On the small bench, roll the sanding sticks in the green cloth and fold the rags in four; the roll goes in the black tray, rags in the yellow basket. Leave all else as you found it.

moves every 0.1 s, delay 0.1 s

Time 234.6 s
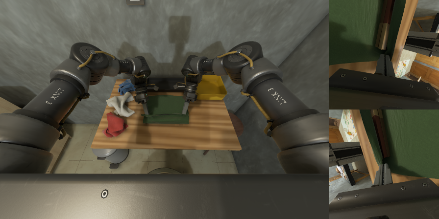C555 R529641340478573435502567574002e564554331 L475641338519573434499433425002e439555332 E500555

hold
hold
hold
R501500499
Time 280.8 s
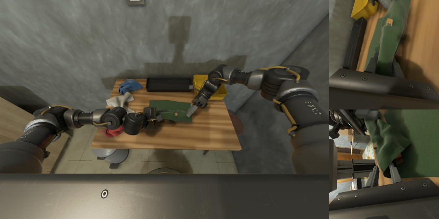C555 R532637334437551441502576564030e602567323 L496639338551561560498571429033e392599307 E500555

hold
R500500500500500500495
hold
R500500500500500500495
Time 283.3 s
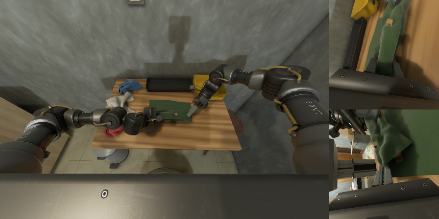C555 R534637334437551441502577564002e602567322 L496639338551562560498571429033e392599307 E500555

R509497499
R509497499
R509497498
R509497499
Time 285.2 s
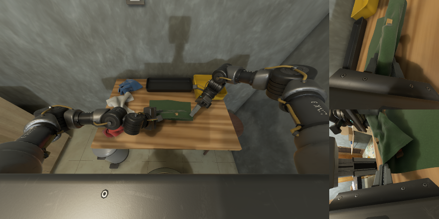C555 R537635333437551441501577564002e605565322 L496639338551561560498571429033e392599307 E500555

hold
hold
hold
hold
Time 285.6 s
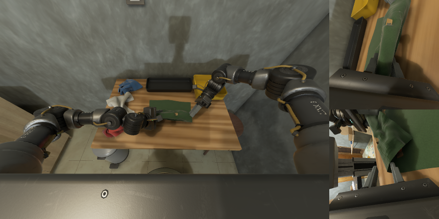C555 R537635333437551441501577564036e604565322 L496639338551562560498571429033e391599307 E500555

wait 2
R503499500
R507499501
R513498501 L500500500499500500500
R518498502501500500500 L501500500496500500500
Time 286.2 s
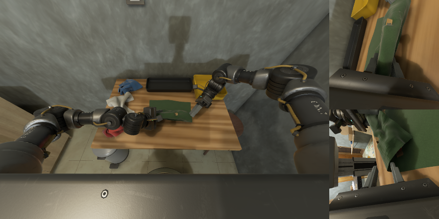C555 R538635334437551441502577564036e605565322 L496639338551561560498571429033e392599307 E500555

R520496503504499499500 L501501501492500500500
R518495504507498497500 L500502502489500500500
R512493504510497496500 L499504502487500500500
R506492503512497495500 L499504501486500500500e509475517
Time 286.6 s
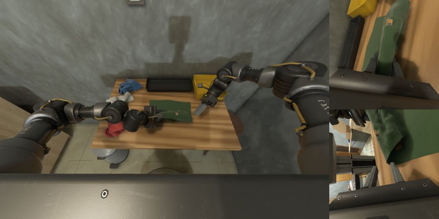C555 R546634335439556443502572569036e609560320 L496640339551568553498562422033e394590313 E500555

R502491503514497495500 L499505501486500501500
R500492503514497495500 L499505501486500501505
R500493504513496495500 L500506501486500501505
R499494503510497496500 L500504501489500500500
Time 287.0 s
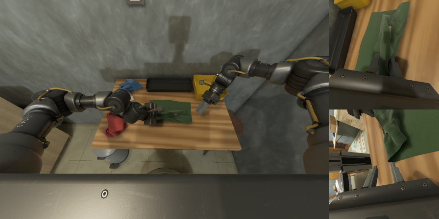C555 R547631336445568451503560580036e614556318 L496642339551576541498549413028e397584317 E500555

L500502501494500500505
R500499500 L500501500498500500505
L500502500500500500505
hold
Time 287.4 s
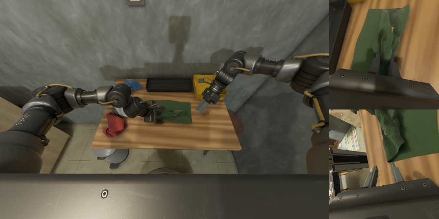C555 R547630337449574456503553585036e615553317 L496642340551580533498539408022e398582319 E500555

hold
L500500500
hold
hold
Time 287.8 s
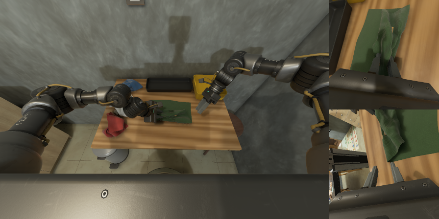C555 R547630337449574456503553585036e615553317 L496642340551579533498540408022e398582319 E500555

hold
hold
hold
hold
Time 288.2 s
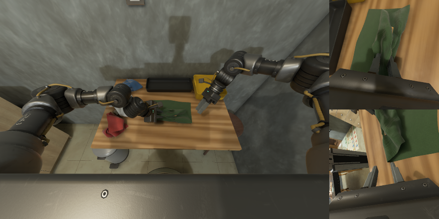C555 R547630337449574456503553585036e615553317 L496642340551579533498540408022e398582319 E500555

hold
L500501500
L500503500
L500505500
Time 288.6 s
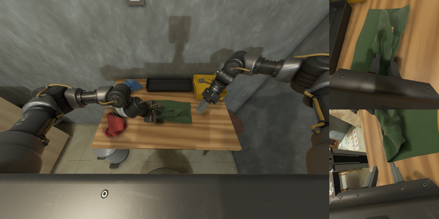C555 R547630337449574456503553585036e615553317 L496643340551579533498540408022e398582319 E500555

L500507500
L500508500
L499508500500500501523
hold
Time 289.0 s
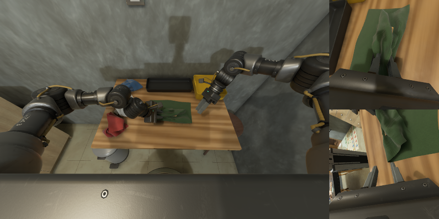C555 R547630337449574456503553585036e615553318 L496643340551579534499540409022e398584318 E500555

L500508500499500501500
hold
hold
L500501501
